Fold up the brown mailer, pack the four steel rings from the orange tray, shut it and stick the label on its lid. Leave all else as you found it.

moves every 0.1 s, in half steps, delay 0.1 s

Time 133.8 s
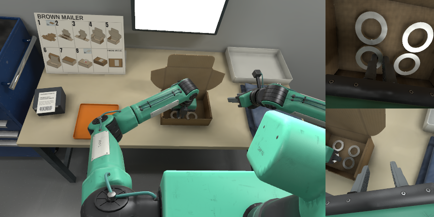C557 R596690394471579554588500547045e692638317 L542732389500600500600500500012e464677337

hold
hold
L496498499
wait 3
L498498499500500500519
hold
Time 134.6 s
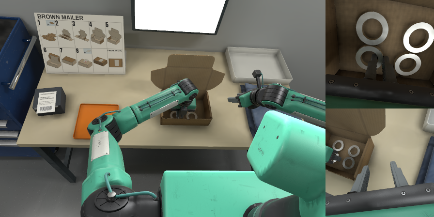C557 R596690394471579554588500547045e692638317 L541732389500600500600500500012e464677337

hold
hold
L497484497
L497456497
L497428497e491472519
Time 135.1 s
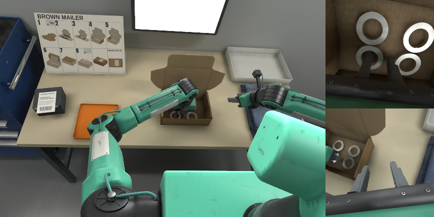C557 R596690394471579554588500547045e692638317 L541731389500600500600500500031e464676337

L496408499
L479406500503504500500
L455412503510508498500
L432426505517512496500
L418438506521516494500
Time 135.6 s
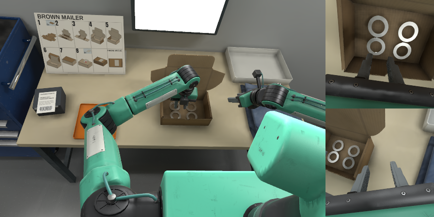C557 R596690395471579554588500547045e692638317 L537710390500600504600500497031e457668341

L415450506524518494500
L418460506527520494500
L425468504528520492500e407480451
L429472502529520491500e411478446
L438476501529520494500
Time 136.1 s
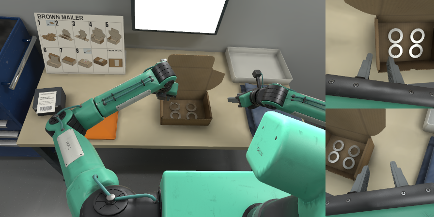C557 R596690394471579554588500547045e692638317 L516697392508596525598497480031e433663331

L443482501529520494500
L446484501528522492500
L450486499528522492500
L459488499528518492500
L466492497524516494500
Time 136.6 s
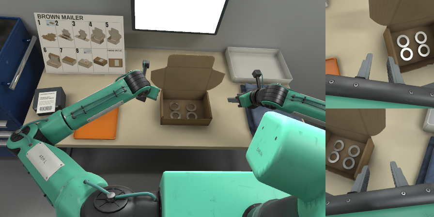C557 R596690394471579554588500547045e692638317 L501692392522586546592498461031e413659315

L479494497517512496500
L491496498
hold
hold
hold
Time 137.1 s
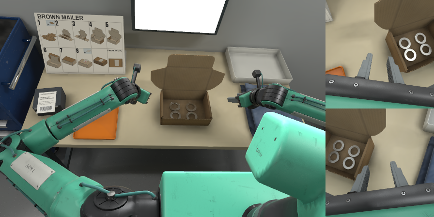C557 R596690394471579554588500547045e692638317 L496691392528579555588500453031e407657306

hold
hold
L501498498
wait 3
R507500525503502503500 L494500522504498498514
R515502553506504502500e491500513 L486504549507494495500
R521506577509506505500e488502516 L481506574508492494500
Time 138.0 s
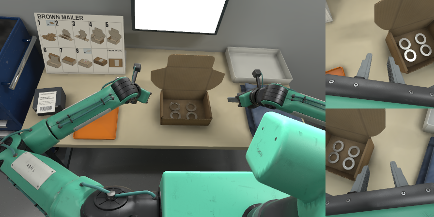C557 R596690396471578555588501547045e692638318 L496691394528578556589501454044e407657306

R523506592510508506500 L476506588509490492500
R524508598512510508500 L477506594512488492500
R520506599513510509500 L479506594512488492500
R517506600513510509500 L484506592512488492500
R509506590512510508500e464516535 L490504587512488492500e538516536
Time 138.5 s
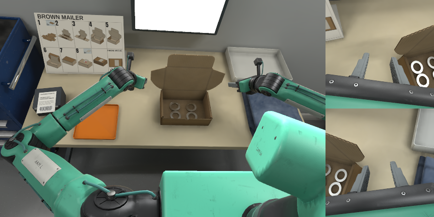C557 R602692423470570565592503540045e685642325 L490694419528570565593498463045e415662314

R484502555509508505500 L515502553510490495500e535516530
R461496514506504502500 L539498513
R457494470503500503500 L542492470504500498500
R465488446502494501500 L535490445501506498500
R467490437500488500500 L534490437500512500500
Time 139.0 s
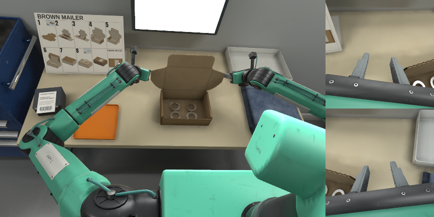C557 R597693431470566569593504536045e681645329 L495694427527566570594496467045e420665317

R456490441499482502500 L546490442498518499500
R449490458497472503500 L551490460497528497500
R457490479495466503500 L543490482497534497500
R467490492495462503500e494464519 L532488496497538497500
R473490498496460502500 L526488501497538497500
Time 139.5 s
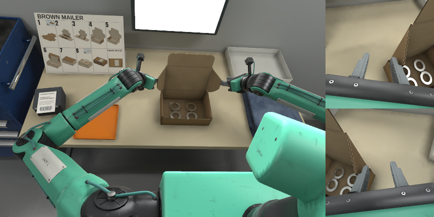C557 R587691419457567561584506553044e683643327 L505692415541566563586495450045e417664315

R479488503497460503500 L521488503497538497500
R479490503497462503500 L521492503497540497500
R478492504497462503500 L523492504498540499500
R475496505497460503500 L523496504498538499500
R476496503497460503500 L522498506498538499500
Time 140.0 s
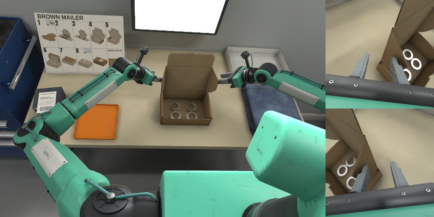C557 R582689421438567541561508579044e680638332 L511691417561567543563492423045e419659321

R475496502497460503500 L522498506498538499500
R475496502499460502500 L521498503498538499500
R476498500500462503500 L523500501500538497500
R479498500499462504500 L523500501500538497500
R480500499499462504500 L521500500500538497500
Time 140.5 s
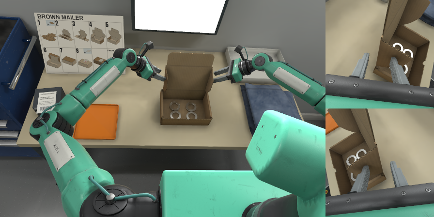C557 R576689422427567515529510595044e671644338 L517691419572567518532490406045e428660329

R476500500499462504500 L524500500500538497500
R471502496499464504500 L527502497501536496500
R465502485499474504500e452504527 L535502488500526497500
R464502474502486501500 L535504478501514498500
R478502462514494499500 L522502463513504501500e485508487
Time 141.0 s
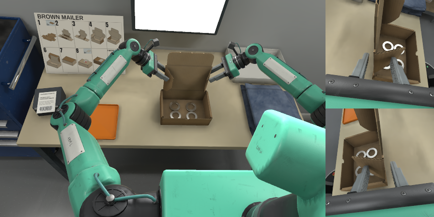C557 R569689422423564491498511599045e658647345 L523691418577564494501490401045e440660338

R493504454527498500500 L510502453528500501500
R500504452536500502500 L501504453536500502497
R500506457538500502500 L501508459537500500509
R501510466538500502500 L501510466538500499500
R499512467537500500500 L499514467538500499500
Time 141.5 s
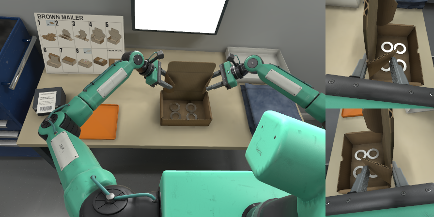C557 R567691412423564504495487599045e669649337 L526692409576564508499513401045e430664329

R499516467537500500500 L499518467538500502500
R499518467538500502500e532510467 L501518466538500502500
R499518470538500502500 L499520470537500500500
R500518473540500500500 L501520474538500499500e477516459
R498516477538500502500 L500518479540500500500
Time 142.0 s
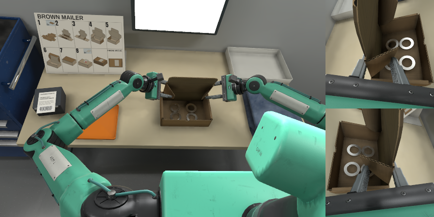C557 R567695404423558526495454588045e679651328 L526697401576558529498547412045e422669316

R499516483538500502500 L499516483540500500500
R499514486537500500500 L501512487538500499500
R499512489537500500500 L501512490537498500500
R498508493534500501500 L498510493534498501500
R498506496527500502500 L500506494527500500500
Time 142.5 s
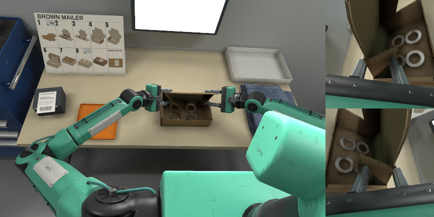C557 R567699400423546544495426567045e683656320 L526701397576545547498574433045e418673306

R498502499516500500500 L500502497516500500500
hold
hold
hold
R501498496 L501500498500500500490
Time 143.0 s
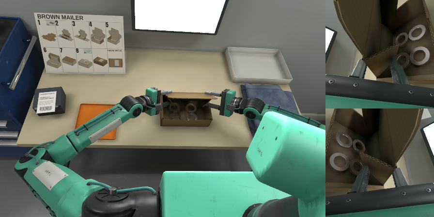C557 R567700400423540550495418557045e683660318 L526702397575539553497582443045e417675303

R507496492 L501500498500500500490
R516490488 L501500498500500500490
R527484481 L500500497500500500490
R535478475 L500500497500500500490
R539476470 L500500497501500498490
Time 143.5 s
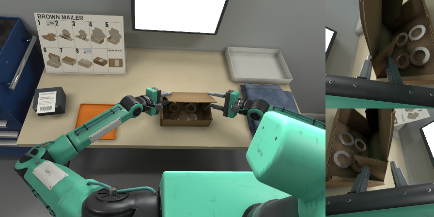C557 R571698397423540550495418557045e686658315 L526702397576539552497582443021e417675304

R535478472 L501500498501500498490
R528482477 L500500500500500500491
R516490485 L498498499500498500494
L498498499500498500495
hold
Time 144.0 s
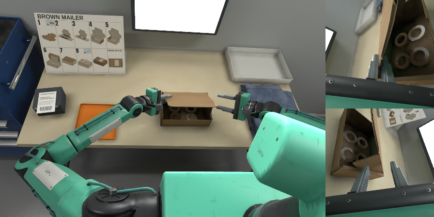C557 R579695392423539550495418557045e693650309 L526702396575539553497582443007e417675304

R498498499 L500498500501500498500
hold
hold
R498490499489510504460
R498482499478520504460
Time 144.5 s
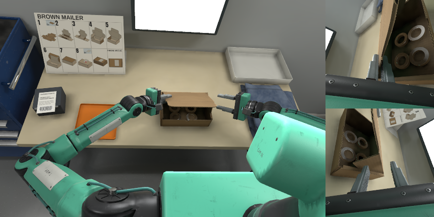C557 R579694392423540550496419558045e693650309 L526702396576540552497582442006e417675304

R501476498469528505460
R504470498462534507500 L498498499504500498500
R504470498459536507500 L498500499
R503472497459536507500
R503474497459536507500
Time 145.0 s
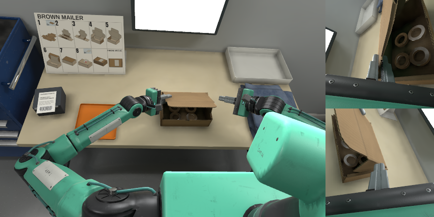C557 R580688392435552555519442579000e692658306 L526702396576539552497582443007e417675304

R500476497459536507500
R500478497459534507500 L498500499503498500500
R500482494459534507500
R492484493459534507500
R482484493459536507500 L500498500
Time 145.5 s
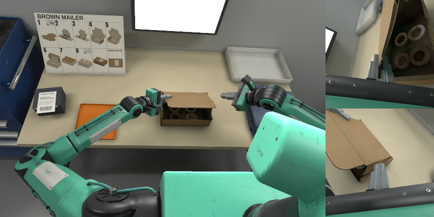C557 R580683391448569551549476584000e687660312 L526703396575539553497583444006e417675303

R474486493459536507500
R464488493459536507500
R456490493459536507500
R447490491459534507500
R441490491459534507500
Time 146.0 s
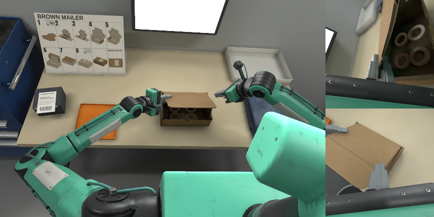C557 R571680389457582537574509566000e675663325 L526703396575539553497583444006e417676303

R435492489459536507500
R428494488459536507500e421504554
R420496486461534508500
R411500486465532507500
R405506484466530505500
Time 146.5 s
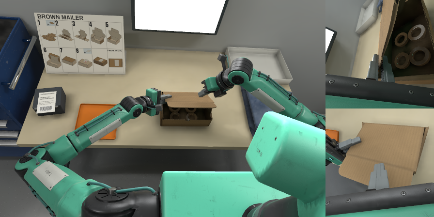C557 R549679386460590516589535528000e650666341 L526703396575539553497583444006e417676303

R404510480469526505500
R408514475475522505500
R431522469489518506500
R459530464503512508500 L501498498501500498500
R484538467520510507500
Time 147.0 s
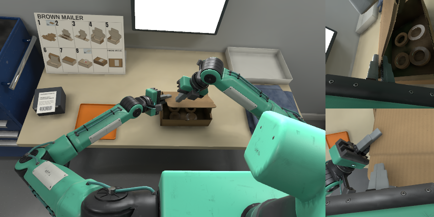C557 R529684380457590509590542505000e633672343 L526703397575539553497583444006e417676303

R497542476533508508500
R500546484542508507500
R501550496544510507500
R503550508549510505500
R503548518551510505500e523538456
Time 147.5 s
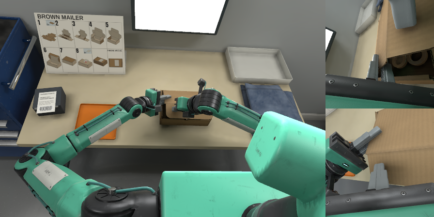C557 R528694377454579540589545512000e638681335 L526704396575539553496583444007e417675303

R503542524544510504500 L504494495504498495500
R503542527533508502500 L504494493508498497500
R504544517518504500500 L502500489518500497500
R503546505507502498500 L503506484527500497500
R504542495 L503516481530500497500
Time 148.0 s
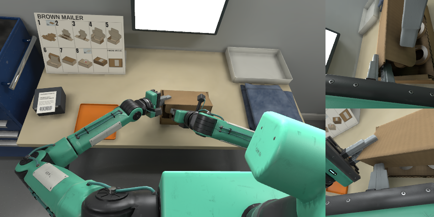C557 R528704382456562565588543520000e641689325 L526704396575534556496588452006e418677302

R505536491 L504514483527500497500
R505522494 L503508487517500499500
L504502490
hold
hold
R506494487
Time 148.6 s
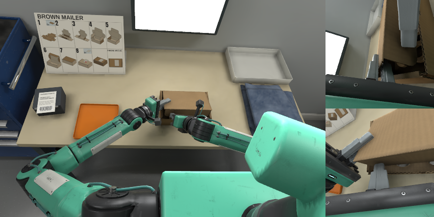C557 R528710380456562565588543519000e642692322 L526707395575525562497594466006e418681297

R510482474498500499500e507496501
R514460478494500498500e508482518
R517440493486498495500
R518432507473496492500
R518434519460494489500
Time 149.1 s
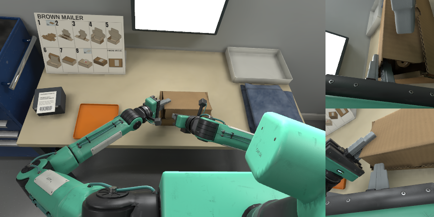C557 R530703376457566561589542517000e643689325 L526707394575525562497594466006e418681297

R520454526454494486500
R524474534451492486500
R530492545452492488500
R532502552455494487500
R526520544465496491500
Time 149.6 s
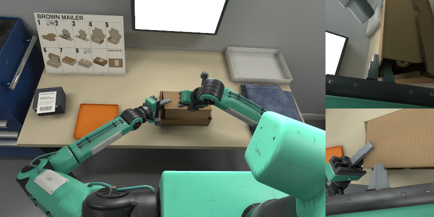C557 R536693384463589527593537507000e639676339 L526707394575525561497594466006e418681297

R517532526478496494500
R509534505490498496500
R505528491
R502516489
hold
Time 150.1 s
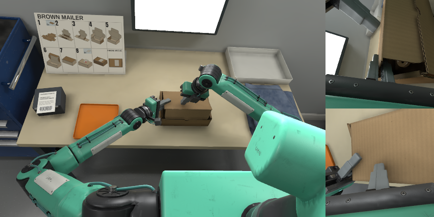C557 R539701390467594509594533503000e636674341 L526707394575525561497594466006e418681296

hold
hold
L484490488501502498514
L464486477
L454482471500502500500
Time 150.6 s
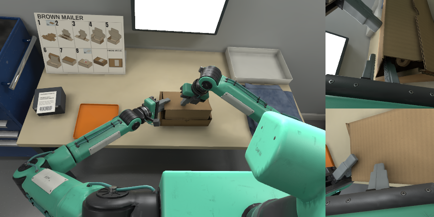C557 R539701390467594509594533503000e636675340 L524707393575525561497594466021e417679297

L458482469
L464478471500496500500
R501500498 L467480471499490502500
R503506497 L473482474498486506500
R501516493e504504495 L478484483496478510500
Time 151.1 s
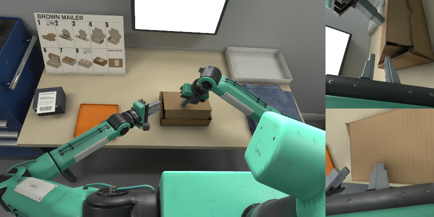C557 R539701390467594509594533503000e636675340 L513702385573526564497594465020e408673287

R501526490e504508493 L478488489492470512500
R502532489e504512490 L477490490488466514500
R502534491 L478488492487464518500
R501532493 L482486487489462519500
R501528496 L485482484490460521500
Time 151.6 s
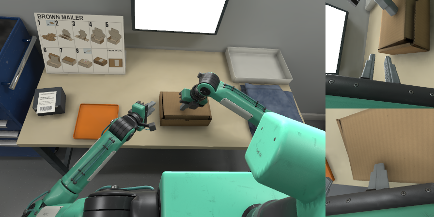C557 R539709388467594510595533503000e637677338 L506699382546542579496589455020e427698267

R501526496 L487480481492458522500
R501524496 L489480480494454522500
R501516496 L477482472503456518500
L456486462509462514500
R500496497 L428494461513470509500
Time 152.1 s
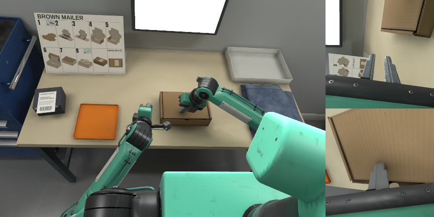C557 R539713388467594510594533503000e637679337 L501695376510548587498588452020e445709263

R500478497 L407498469517478504500e478486412
R501454498 L396500476520484501500e463474412
R503434500 L392502480520486501500e463468415
R518428510 L393502483518486500500e471468424
R537428524 L393502486516488500500e477468432
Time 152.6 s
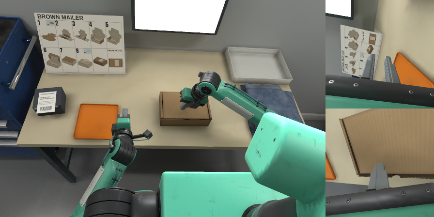C557 R540704388467594510594533503000e637676339 L475695369493534594503594466020e440705241

R556436536 L393502489514490499500e476468442
R565446541 L393502489511490499500
R571456543 L393502489
R574462546 L392502490503494500500
R568470544 L392502493498496499500
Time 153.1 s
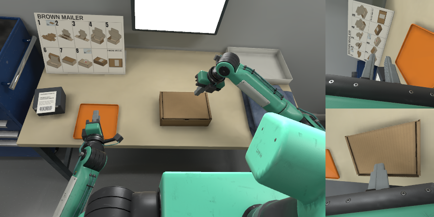C557 R555689398467594510594533503000e645668342 L446695367486525596506597475020e431695226

R558474537 L392504493496498499500
R537484522 L392502493493500499500
R518494507 L392504493493500499500
L390504495490500499500
L392504496489498501500
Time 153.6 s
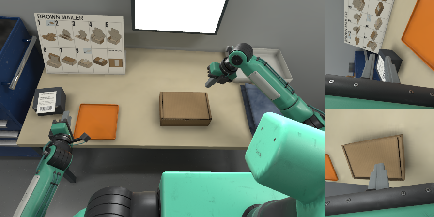C557 R565685405467594509594533503000e651664342 L417697365486530594508595471020e414676221

L394504497487498502500
L395504496489498501500
L405502497490498502500
L420502497493498502500
L449500498
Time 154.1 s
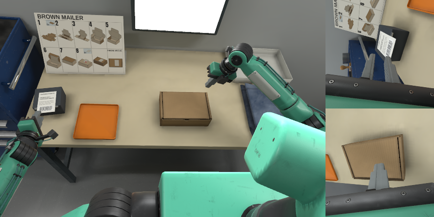C557 R565685405467594510594533503000e651664342 L390699365484539591507592461020e399653225

R501498498 L479500497499500502500
hold
L503496497
hold
hold
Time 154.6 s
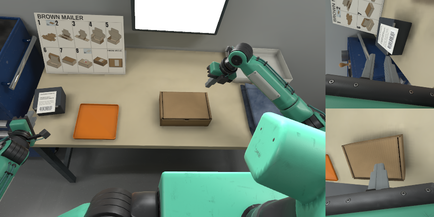C557 R565685405467594510594533503000e651664342 L385699365484540590507592460020e397649226

hold
R504498498 L504498498
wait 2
L503496497
hold
L503502500502500501510
L506516505509498502500
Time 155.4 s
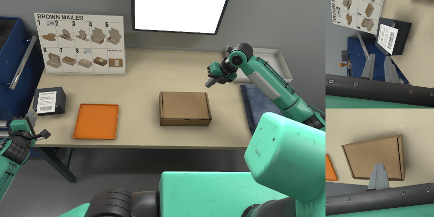C557 R566685405467594510594533503000e651663342 L385699364484540590507592460020e397649226

L512534513517498502500
L520548520523498504500
L522554527524498505500
L519548533519500503500
L512534537511500502500
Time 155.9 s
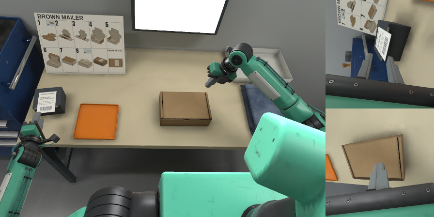C557 R565685405467594510594533503000e651663342 L389711370482524595504597476030e414680229

L504520535
L499512531503500500500
L495504530
L493500526
L495498514
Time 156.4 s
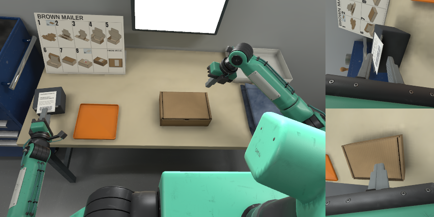C557 R566685405467594510594533503000e651663342 L389715379482520596504598480030e416685236

hold
hold
L503496497500500500470
hold
hold
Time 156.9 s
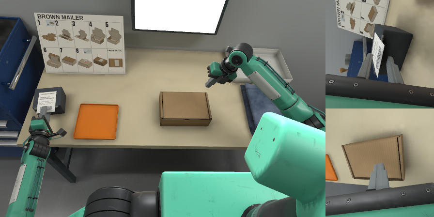C557 R566685405467594510594533503000e651663342 L388715381482520596504598480014e415685238

hold
hold
hold
hold
L502494489
